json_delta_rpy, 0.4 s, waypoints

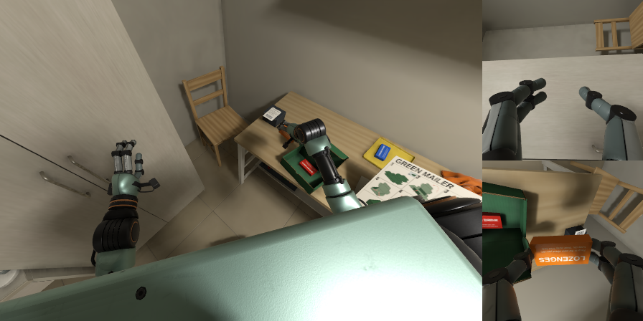R 567 -357 268, 62 -13 -77, 65 63 42, 80, tips 0 -50 146, 12 46 146, -12 46 146. L 471 235 451, 100 -7 4, 4 10 -99, 50, tips 0 34 146, 12 -33 146, -12 -33 146. Base. Camera 119 -17 858, 51 -12 -85, -23 -97 0

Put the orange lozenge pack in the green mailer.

{"right": {"position": {"x": -82.9, "y": -34.1, "z": -104.4}, "rotation": {"roll": -1.0, "pitch": 22.1, "yaw": -14.3}, "grip": 0.51, "thumb": {"thumb_x": 0.0, "thumb_y": 17.4, "thumb_z": -1.0}, "index": {"index_x": 0.0, "index_y": -15.9, "index_z": -1.1}, "middle": {"middle_x": 0.0, "middle_y": -12.0, "middle_z": -0.8}}, "left": {"position": {"x": 0.2, "y": 0.3, "z": -0.1}, "index": {"index_x": 0.0, "index_y": -0.4, "index_z": 0.0}, "middle": {"middle_x": 0.0, "middle_y": 0.0, "middle_z": -0.1}}, "base": {"forward": 0.0, "left": -0.2, "turn_left": 0.0}}
